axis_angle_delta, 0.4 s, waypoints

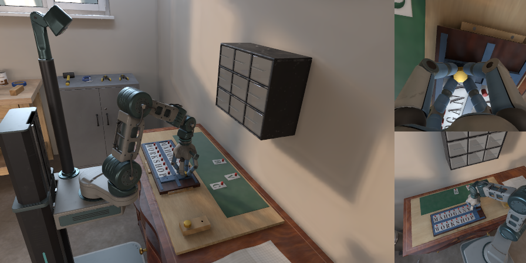R 455 -8 59, 0 0 -100, -83 56 0, 22, tips 0 -20 158, 21 0 158, 0 21 158, -21 0 157. Base. Camera 91 -989 775, 36 83 -43, 93 -37 4

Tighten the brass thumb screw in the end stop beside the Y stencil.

position: 0.0 0.0 0.0; rotation: 0.01 0.00 -1.00 54.0; gripper: 0.6; thumb: 0.0 1.6 -0.8; index: -2.4 0.0 -1.3; middle: 0.0 -2.3 -1.3; ring: 2.1 0.0 -1.2
base: 0.0 0.0 0.0
